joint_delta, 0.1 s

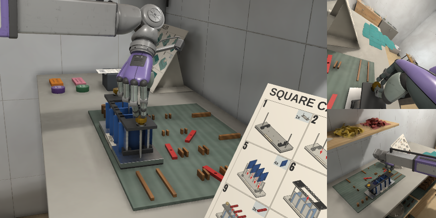R joints -4 87 197 -29 -111 127, 670 -46 950, 0 -1 -100, -60 -80 0, 13, tips 15 34 122, 23 61 123, 6 61 123, -8 31 78, -18 32 70. Torso joints 690. Base. Camera 343 -799 1229, 43 84 -32, 90 -44 4

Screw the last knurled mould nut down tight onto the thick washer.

R497501495488515470500t500500500i500500500m500500500r500500499l500500500 B500500500
